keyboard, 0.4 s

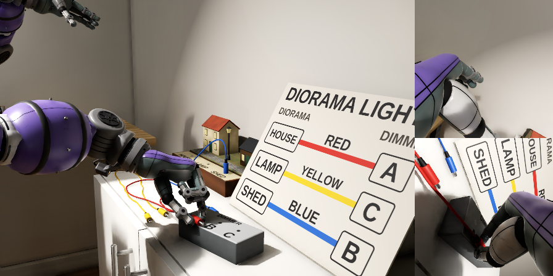R -24 307 731, 42 77 -48, 84 -14 52, 0, tips 15 38 124, 16 60 126, 6 44 71, -10 40 63. L -351 -52 1299, 78 60 -17, -30 13 -94, 96, tips 15 12 123, 21 -106 124, 4 -106 125, -13 -107 122. Base. Camera 1159, 0 22 98, 100 0 0

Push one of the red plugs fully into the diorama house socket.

R> a2 r5 thumb 1 9 -3 index 2 -8 -4 middle 0 0 -5 ring 0 1 -5
